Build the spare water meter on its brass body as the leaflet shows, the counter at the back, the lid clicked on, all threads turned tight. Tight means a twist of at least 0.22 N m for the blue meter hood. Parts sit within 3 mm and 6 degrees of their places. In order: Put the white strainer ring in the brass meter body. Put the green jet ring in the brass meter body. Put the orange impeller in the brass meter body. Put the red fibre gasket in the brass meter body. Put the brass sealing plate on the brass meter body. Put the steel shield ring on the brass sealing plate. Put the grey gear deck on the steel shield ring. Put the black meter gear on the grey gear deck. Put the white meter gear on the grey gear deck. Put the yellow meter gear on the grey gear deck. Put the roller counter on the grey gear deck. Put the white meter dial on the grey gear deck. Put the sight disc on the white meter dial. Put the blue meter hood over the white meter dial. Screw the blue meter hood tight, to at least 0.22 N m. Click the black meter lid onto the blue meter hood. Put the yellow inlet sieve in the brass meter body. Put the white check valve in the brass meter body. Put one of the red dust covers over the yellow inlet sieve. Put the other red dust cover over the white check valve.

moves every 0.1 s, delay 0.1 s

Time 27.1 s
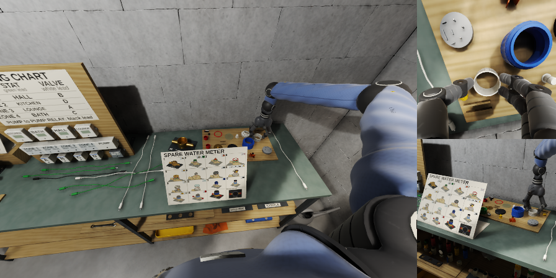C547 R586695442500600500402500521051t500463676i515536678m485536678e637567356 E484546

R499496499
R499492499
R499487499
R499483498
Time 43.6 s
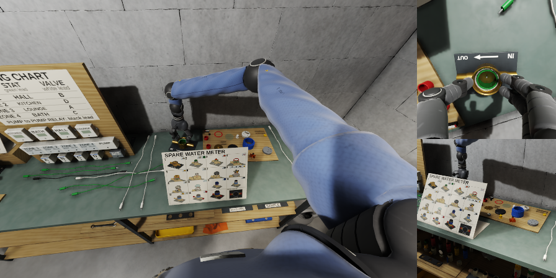C547 R450686427500600500406500534054t500461677i515537678m485538678e544561387 E484546

R527486493t500512500i500488500m500488500e526491502
R542487489t500512500i500488500m500488500e541489501
R549490487t500503499i500498499m500498499e549493498
R551494486t500506499i500496499m500496499e549497497
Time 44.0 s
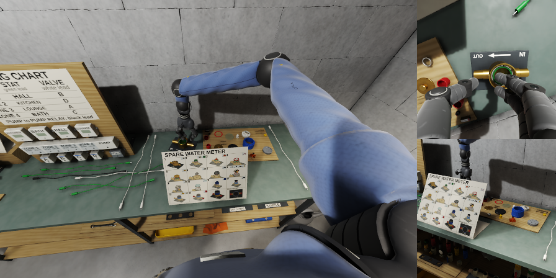C547 R466681423500600501406499534031t500473677i515526678m485527678e561556387 E484546

R551497486t500501500i500499500m500499500e548498495
R551498487t500504500i500497500m500496500e548498493
R551498487t500505498i500496499m500495499e548498491
R551499487t500500501i500500501m500501500e547499489
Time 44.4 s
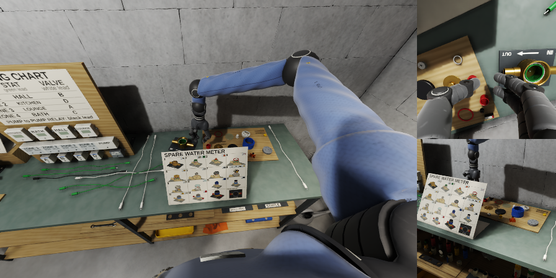C547 R488680418500600501406499534024t500477676i515523677m485524677e583554384 E484546

R551498487t500498501i500500501m500500501e547499487
R552498487m500500501e547498485
R552499486
R551499486
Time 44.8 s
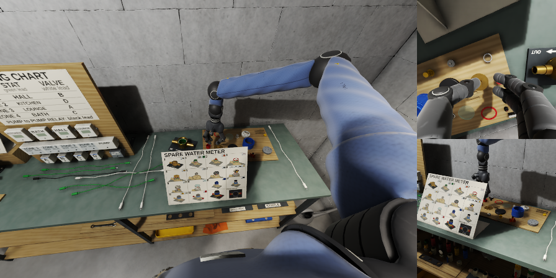C547 R510681413499600500406499534026t500475677i515524678m485524678e603553377 E484546

R551499487
R551498487
R551499487
R551501487
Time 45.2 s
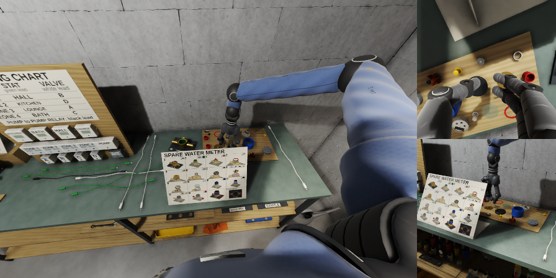C547 R532681408499600500406499534026t500475677i515523678m485523678e623553367 E484546

R552502487
R551504486
R551505487500500499500
R547508487e531497474
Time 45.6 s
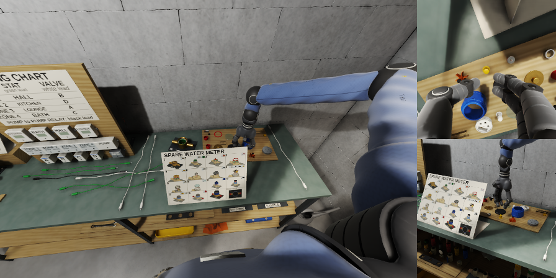C547 R554683403500600500406500534026t500475677i515523678m485523678e641555354 E484546

R542510489e526496478
R529507492
R514503496
hold
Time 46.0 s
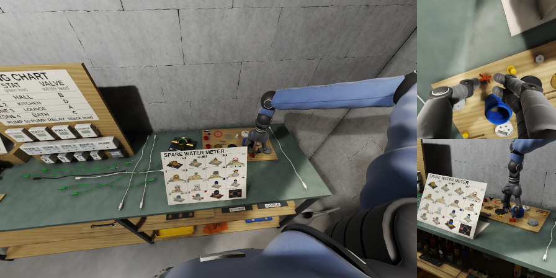C546 R567686400500600500406500534026t500475677i515523678m485523678e649554347 E484546

hold
hold
R500503499
R500509499
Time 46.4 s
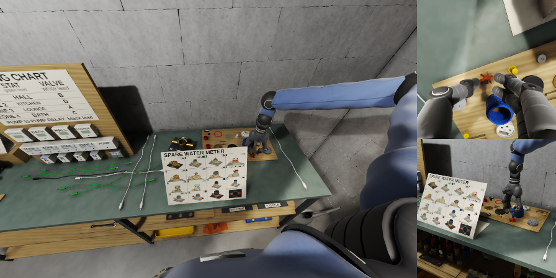C546 R567687400500600500406500534026t500475677i515523678m485523678e649554347 E484546

R500512499
R499512499
R499509499
R499506498
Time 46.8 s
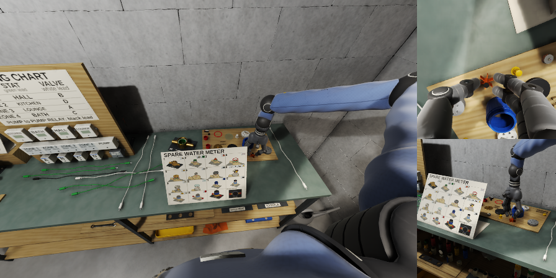C547 R567693400500600500406500534026t500475677i515523678m485523678e647556348 E484546

hold
R500499499
hold
Rt500505500i500494500m500495500
